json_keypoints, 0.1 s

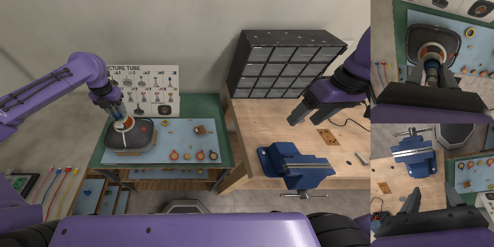R 351 -348 1098, 0 0 -100, -3 100 0, 60. L 490 278 972, 0 0 -100, -1 -100 0, 42. Base. Camera 123 -1 1401, 58 -1 -81, -1 -100 0
{"right": {"points": [351.2, -348.6, 1217.7, 352.7, -388.2, 1097.6, 349.9, -308.4, 1097.8]}, "left": {"points": [489.9, 277.9, 1092.4, 489.6, 247.2, 972.3, 490.0, 309.0, 972.4]}, "base": [0.0, 0.0, 0.000]}

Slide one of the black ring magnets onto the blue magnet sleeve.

{"right": {"points": [351.2, -348.7, 1217.7, 352.7, -388.3, 1097.6, 349.9, -308.5, 1097.8]}, "left": {"points": [490.0, 277.8, 1092.2, 489.3, 240.2, 972.2, 490.5, 316.0, 972.3]}, "base": [-0.1, 0.0, 0.000]}
